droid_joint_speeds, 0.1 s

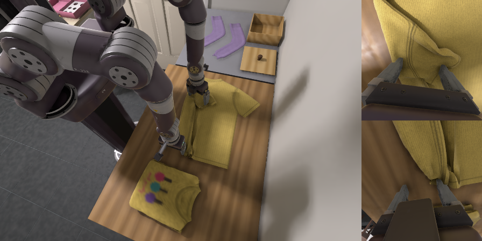R joints -12 56 33 91 8 1 -86, 377 -123 20, -2 0 -100, 100 0 -2, 75. L joints -2 52 39 87 10 -3 -121, 401 178 20, 7 1 -100, 92 -39 6, 94. Torso joints 833. Base. Camera 534 -334 728, -22 44 -87, 94 33 -7

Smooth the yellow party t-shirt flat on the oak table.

[-0.02, -0.20, 0.30, -0.06, 0.11, -0.04, -0.10, 0.20, 0.00, -0.01, 0.02, -0.01, -0.02, 0.00, 0.02, 0.00, -0.001, 0.000, 0.000, 0.00]
